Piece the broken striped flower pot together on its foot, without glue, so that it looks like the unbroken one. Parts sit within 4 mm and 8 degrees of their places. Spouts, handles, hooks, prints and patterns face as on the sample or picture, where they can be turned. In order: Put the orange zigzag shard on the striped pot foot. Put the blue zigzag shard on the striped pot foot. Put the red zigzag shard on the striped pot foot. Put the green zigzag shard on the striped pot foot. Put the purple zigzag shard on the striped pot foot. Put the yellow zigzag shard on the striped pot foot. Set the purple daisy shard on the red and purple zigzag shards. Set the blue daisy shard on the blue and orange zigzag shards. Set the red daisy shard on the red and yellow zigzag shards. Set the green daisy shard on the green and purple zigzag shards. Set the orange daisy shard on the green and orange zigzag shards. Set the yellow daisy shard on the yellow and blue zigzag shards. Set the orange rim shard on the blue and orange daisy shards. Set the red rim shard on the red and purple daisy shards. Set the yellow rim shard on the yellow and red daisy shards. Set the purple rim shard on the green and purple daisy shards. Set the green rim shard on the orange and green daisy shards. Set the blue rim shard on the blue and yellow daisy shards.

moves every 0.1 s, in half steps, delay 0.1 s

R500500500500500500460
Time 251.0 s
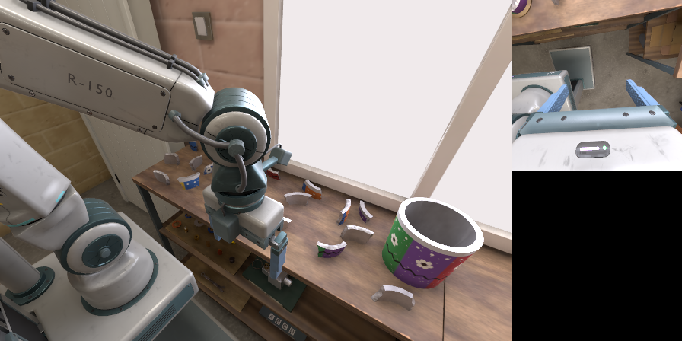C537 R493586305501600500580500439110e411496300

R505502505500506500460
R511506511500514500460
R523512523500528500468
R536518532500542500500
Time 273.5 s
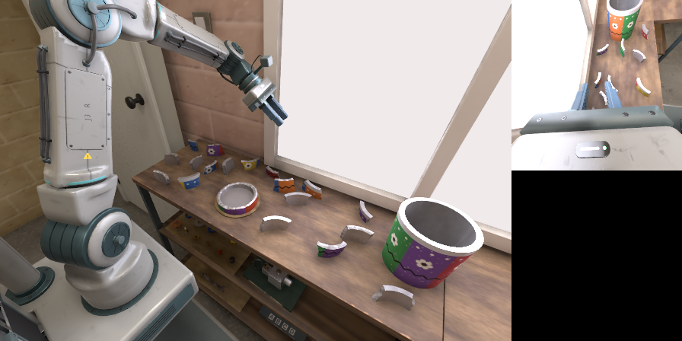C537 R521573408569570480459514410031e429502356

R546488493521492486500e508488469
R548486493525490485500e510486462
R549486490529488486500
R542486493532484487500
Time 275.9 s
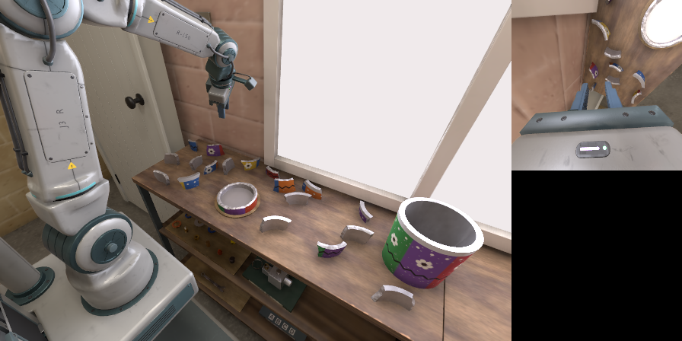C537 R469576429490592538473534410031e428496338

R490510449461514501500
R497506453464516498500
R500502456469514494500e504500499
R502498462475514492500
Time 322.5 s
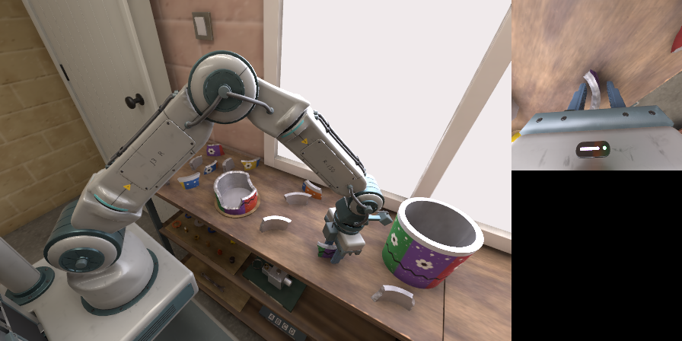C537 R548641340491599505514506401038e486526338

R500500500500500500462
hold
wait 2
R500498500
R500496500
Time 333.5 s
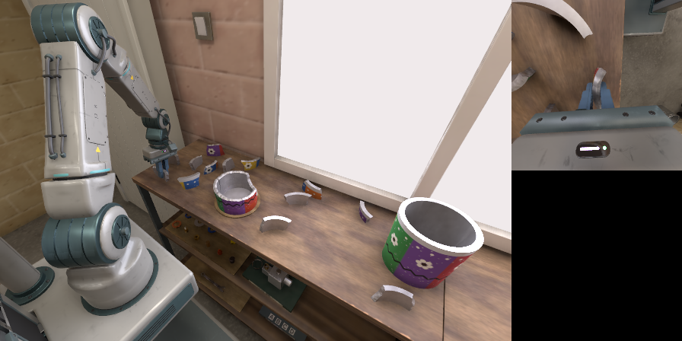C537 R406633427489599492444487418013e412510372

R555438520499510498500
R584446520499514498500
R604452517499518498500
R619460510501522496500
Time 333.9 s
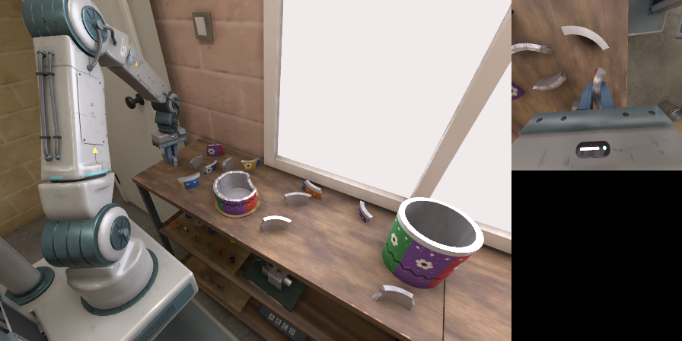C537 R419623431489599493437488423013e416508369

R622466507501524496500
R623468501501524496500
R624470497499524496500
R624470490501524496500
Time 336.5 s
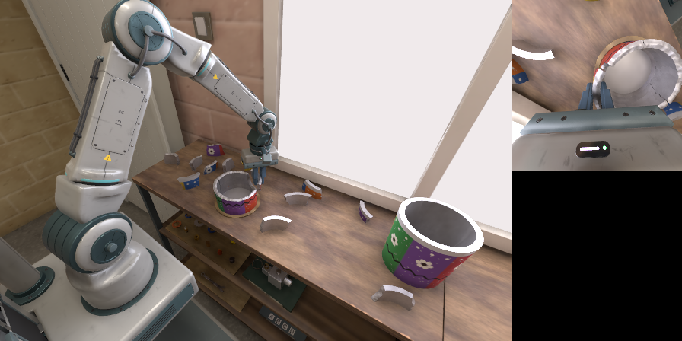C537 R498628401495600499404495473013e446511366

R489504497501500502500
R491504498
R493506498
R493508498
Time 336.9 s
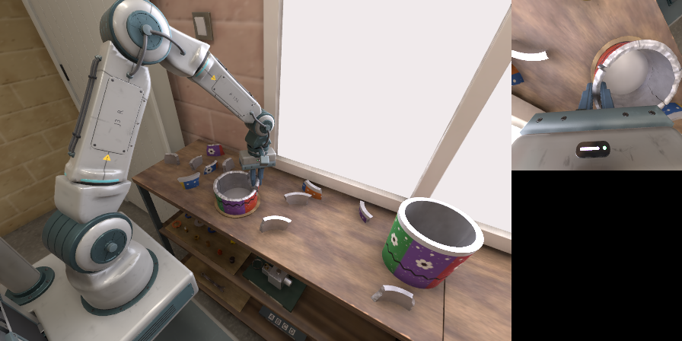C537 R496629401494600499404494472013e446511366

R493510498
R496510499
R498510501
R500510500
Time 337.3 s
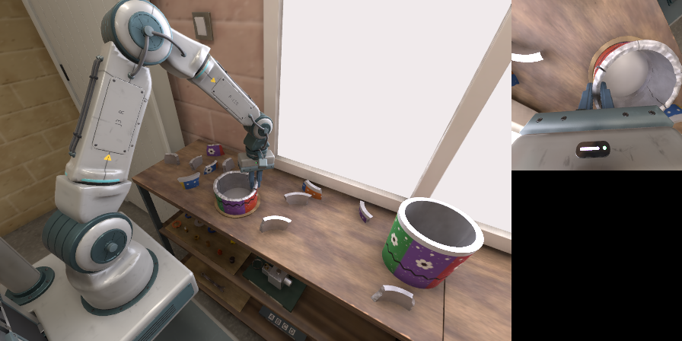C537 R495631401494600499404494472013e446512367

R499508498
R499506498
hold
hold
R500500500
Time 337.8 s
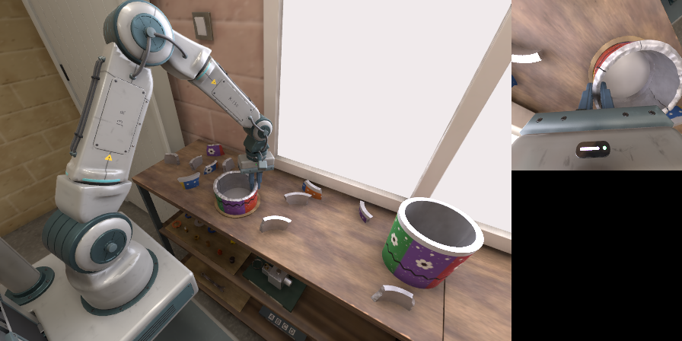C537 R495632400494600499404494472013e446512367

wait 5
R500500500500500500526
hold
hold
hold
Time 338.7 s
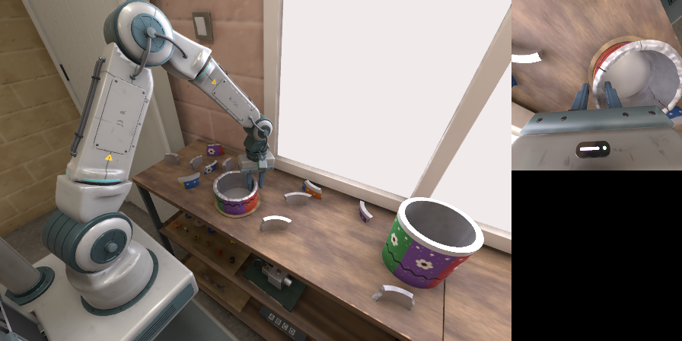C537 R495632400494600499404494472039e446512367

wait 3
R500498500
R500492500
R500484500
R499470502500498500500
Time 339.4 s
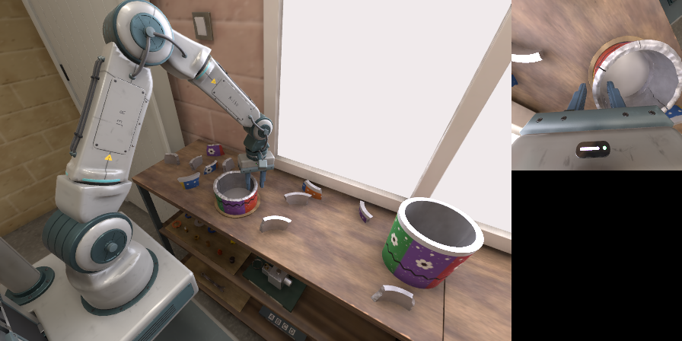C537 R495631400494600499404494472039e446512366

R498454509500496500500
R489448522502488499500
R474456540501478498500
R458468564501466498500
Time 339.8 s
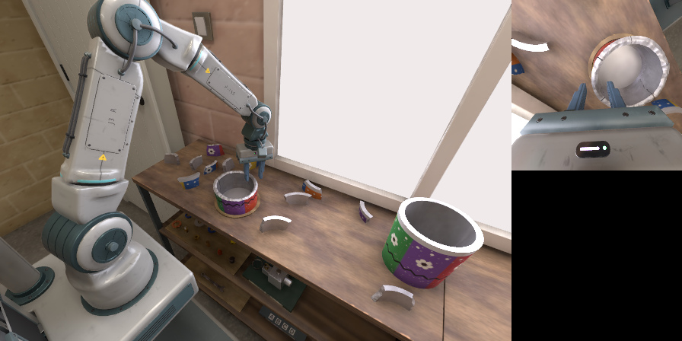C537 R493621405495600499407495464039e441508363

R443478584501454498500
R434484597501446498500
R427492603501444496500
R426498608501442496500
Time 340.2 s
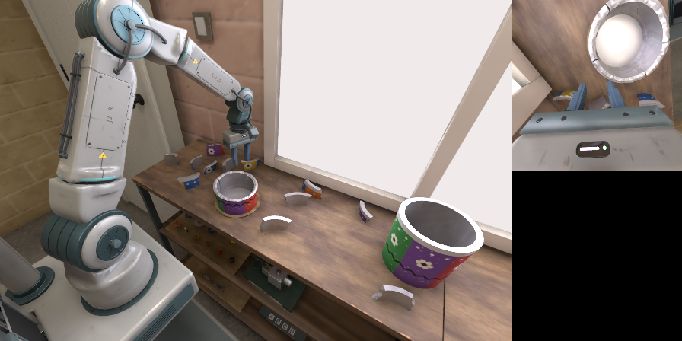C537 R479617425498600499426498433039e436510368

R426502608501442498500
R428504607501442498500
R428508607501442498500
R428514605499444496500
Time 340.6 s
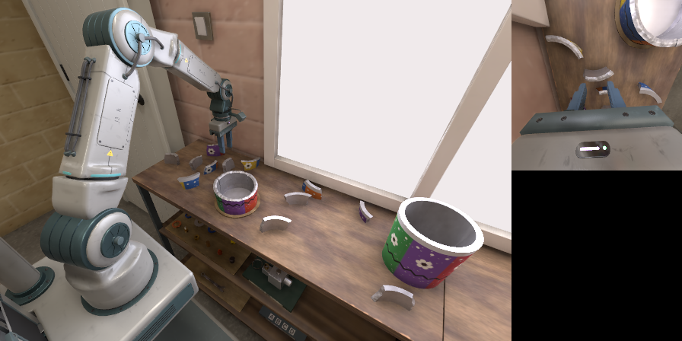C537 R464618448501600499461499408039e432516379

R432522600499446496500
R439526587499452498500
R451526572499462498500
R466524551499472498500
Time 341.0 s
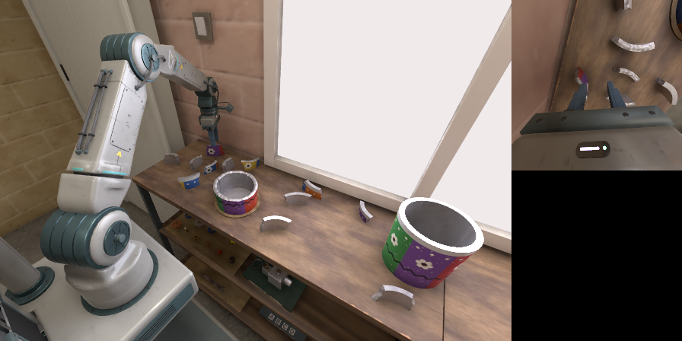C537 R451623466504600498495498400039e429527391

R478522531500482500500
R490514515502492499500
hold
R500500500
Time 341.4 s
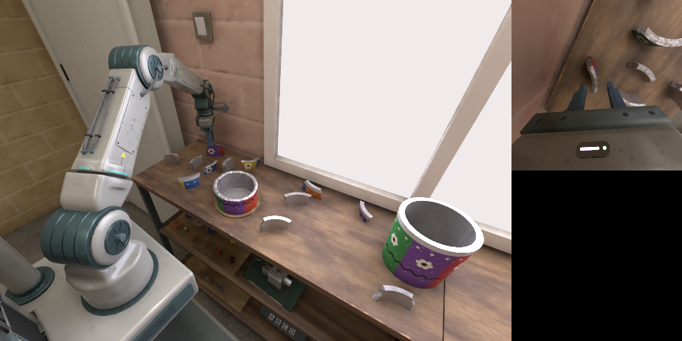C537 R447626471505600498504498400039e428531394

hold
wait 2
R502502501500496500500
R507504502500492500500
R511510503500486500500
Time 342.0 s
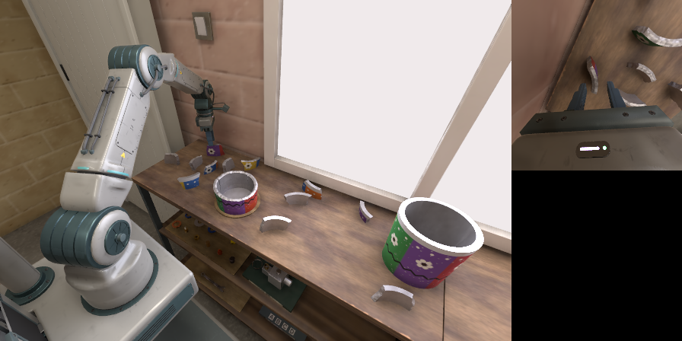C537 R448627471505600499505498400039e428532394

R513518503501482502500
R513530503501482502500
R513538503500486500500
R509540502500492500500
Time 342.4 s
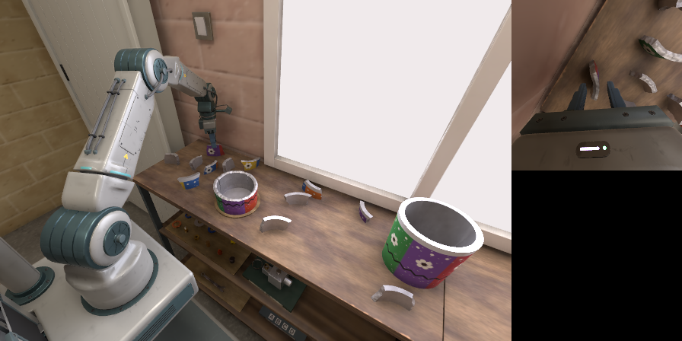C537 R451631472504600499517499402039e431535396

R504538499
R502530499
R500520500
hold
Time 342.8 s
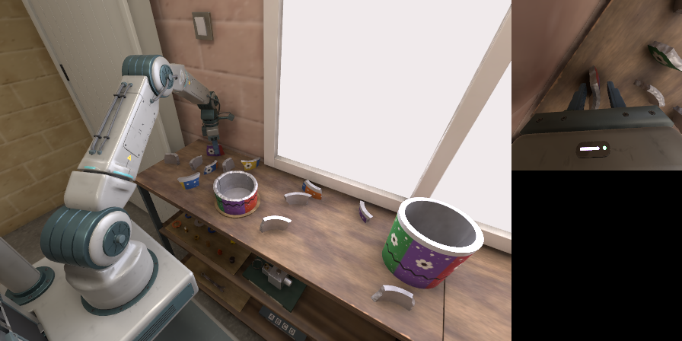C537 R452639472504600499520498402039e432538398

hold
hold
hold
R500500500500500500462
hold
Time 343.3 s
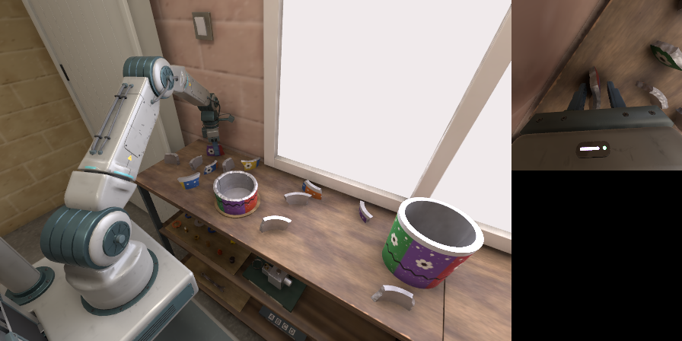C537 R451639472504600499519499402039e432538398

hold
hold
hold
R500496500
R499488498
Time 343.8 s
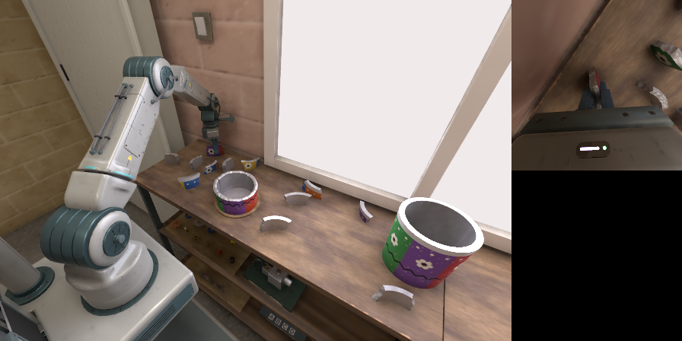C537 R451639472504600499519498402013e432538398

R503476495
R512462482
R524452466
R538442444501500502500
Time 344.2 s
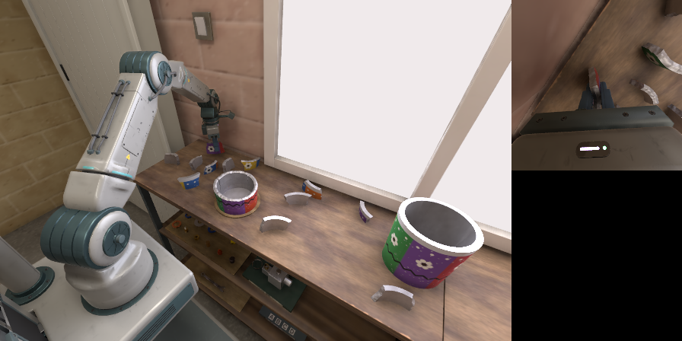C537 R454632468504600500520499402013e432532394

R549438424
R556438410502498501500
R558442401502498501500
R555448393
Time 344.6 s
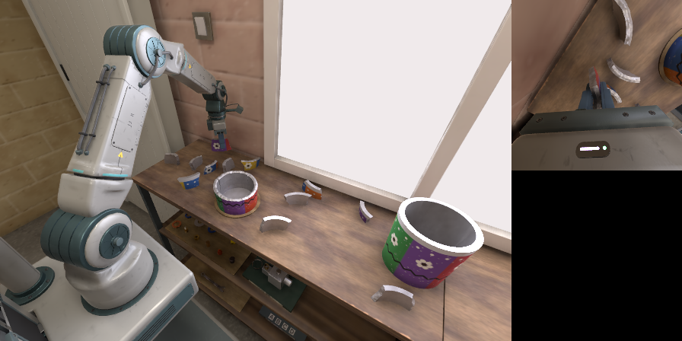C537 R465620450503600501520501402013e437517378

R552454388501500502500
R546462383501500502500
R543466380502500501500
R539472379502500501500
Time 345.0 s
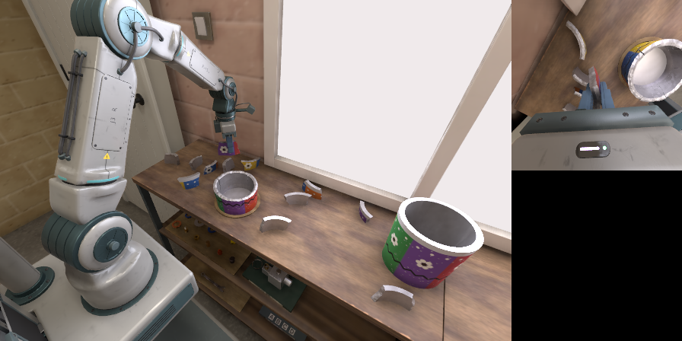C537 R475611426502600503521502402013e438505360

R534476376501500502500
R529488374501498504500
R523498373
R518510377501500502500
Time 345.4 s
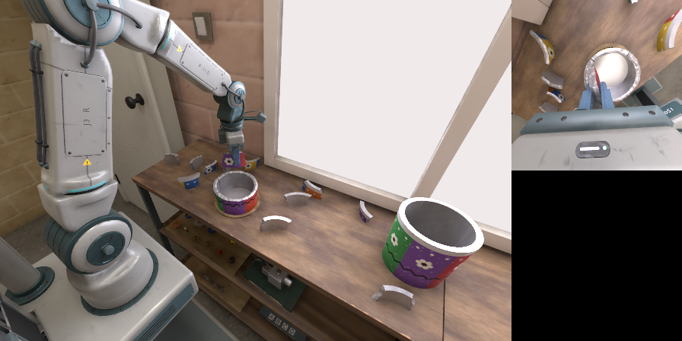C537 R482609399501600505522504402013e435498343

R512518385501500502500
R508526402
R506528424500500500500
R502526456
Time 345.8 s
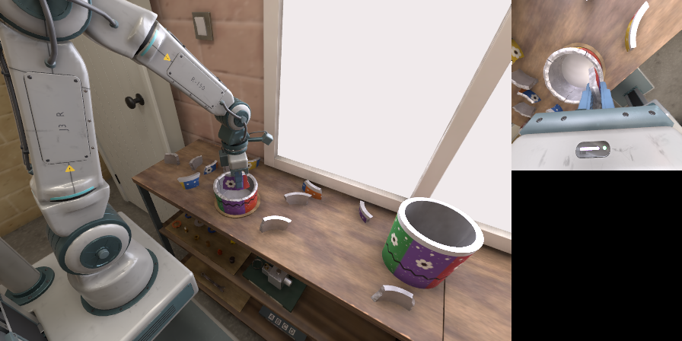C537 R484614378500600505522505402013e433496334

R500522479500500500500
R500512492
hold
R500498500
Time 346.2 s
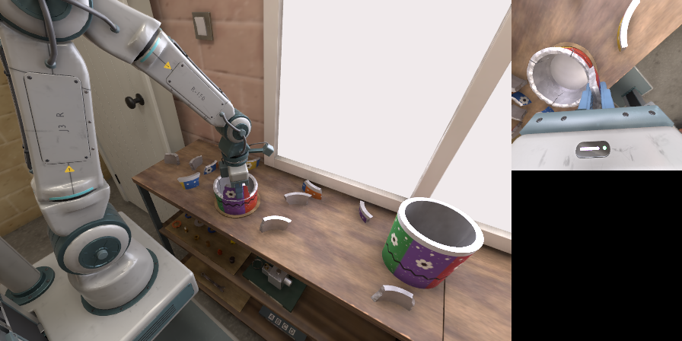C537 R484617375500600505522505403013e434497335

hold
hold
hold
R499500502
R500502506
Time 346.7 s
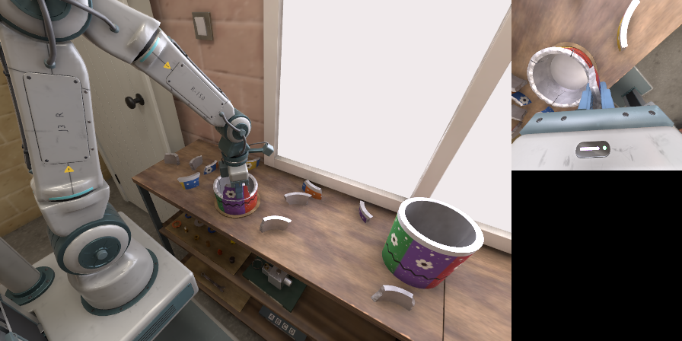C537 R484617375500600505522505403013e434497335

R499502511500498500500
R499502511
R496504509
R496504509
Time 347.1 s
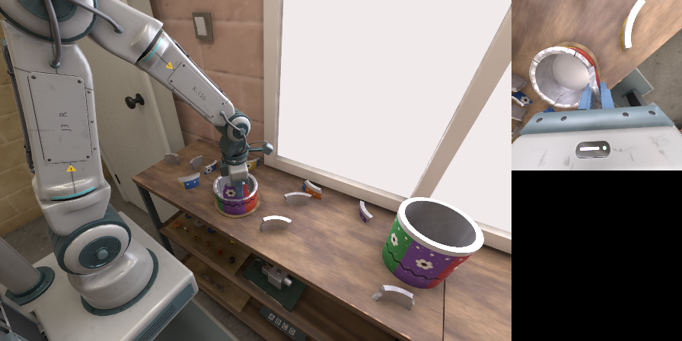C537 R483618377500600505522505403013e435497336

R498506509
R500508508502498499500
R500508506
R499508504
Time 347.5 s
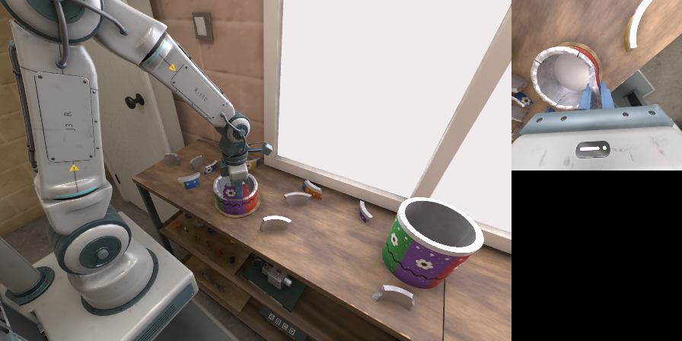C537 R483619379500600506523506403013e436497338

R499510502
R499512502
R500510500
R500506500
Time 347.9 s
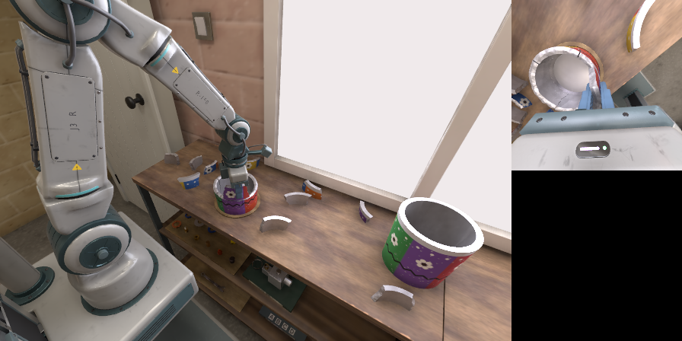C537 R483622380500600506523506403013e437498339

R500504500
hold
R500500500
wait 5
R500500500498500501525
hold
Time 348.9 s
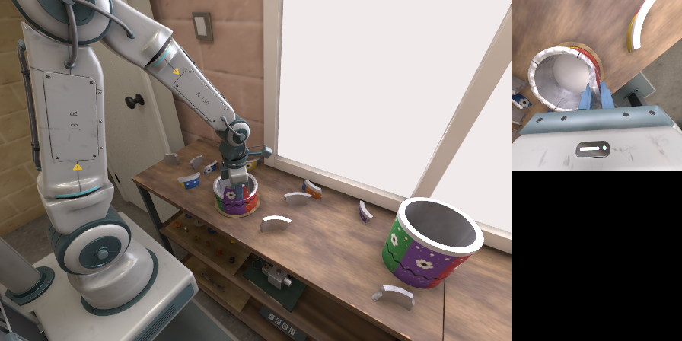C537 R483622380500600506523506403015e437498339

hold
hold
hold
R500496500
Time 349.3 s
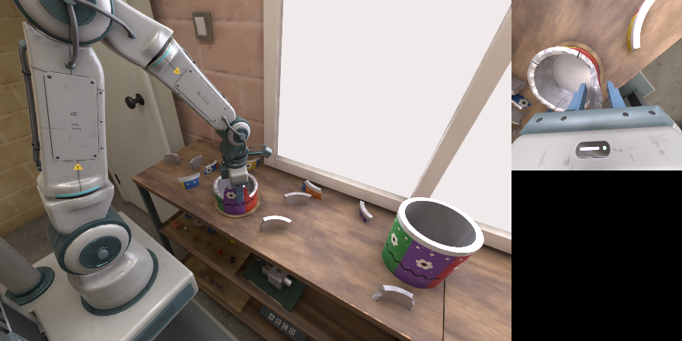C537 R483622380500600505523505403038e437498340

R500488500
R500478500
R499460498
R499444496
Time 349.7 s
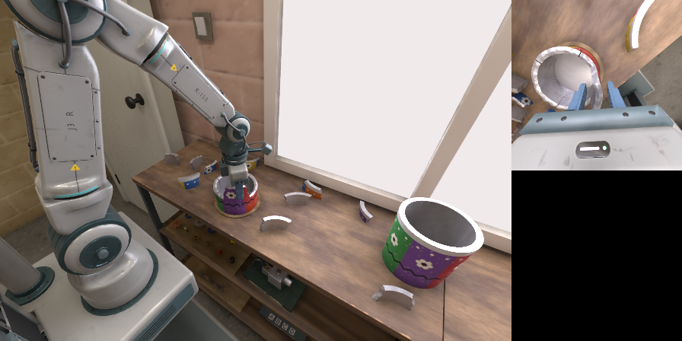C537 R483617380500600505523505403038e435497337

R499440498
R499450502
R493470519501494502500
R483488536501488502500
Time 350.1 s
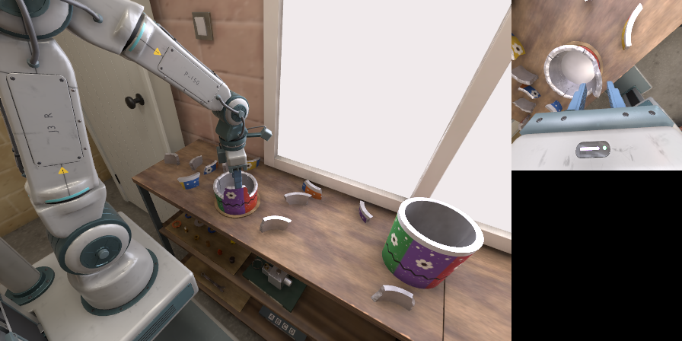C537 R482607381500600506525506403038e430495332

R470504556501484502500
R462516573501480504500
R454526590501474504500
R449530601501470504500
